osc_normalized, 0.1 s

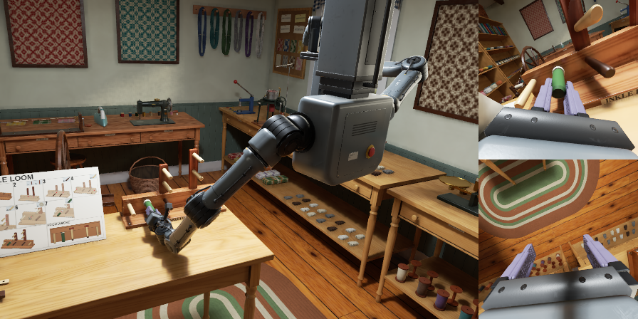R 383 -508 430, 14 5 -99, 91 -41 10, 94. L 625 393 70, 98 -20 0, -17 -81 -56, 26. Base. Camera -722 1050 836, 72 -61 -33, -63 -78 6

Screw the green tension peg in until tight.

[0.000, 0.000, 0.000, 0.000, 0.000, 0.000, -1.00, 0.000, 0.000, 0.000, 0.168, -0.037, 0.006, 0.12, 0.000, 0.000, 0.000]
